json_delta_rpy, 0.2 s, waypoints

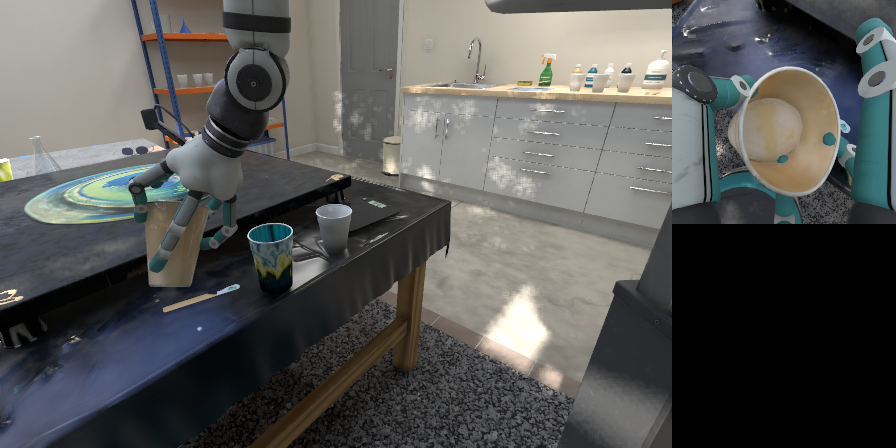R 505 -318 215, 60 -8 -79, -73 -45 -51, 80, tips 0 -48 146, 89 -29 145, 28 39 146, -28 40 146, -89 -29 145. Camera 271 168 433, -1 -90 -43, -100 2 -3

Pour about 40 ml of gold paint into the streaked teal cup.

{"arm": {"position": {"x": -16.5, "y": -13.7, "z": 6.3}, "rotation": {"roll": 5.0, "pitch": 2.1, "yaw": -6.8}, "grip": 0.41, "thumb": {"thumb_x": 0.0, "thumb_y": 23.7, "thumb_z": -7.2}, "index": {"index_x": -0.3, "index_y": 0.2, "index_z": 0.2}, "middle": {"middle_x": -12.8, "middle_y": -18.2, "middle_z": -5.8}, "ring": {"ring_x": 13.0, "ring_y": -19.5, "ring_z": -6.4}, "little": {"little_x": -0.4, "little_y": 0.1, "little_z": -0.3}}}
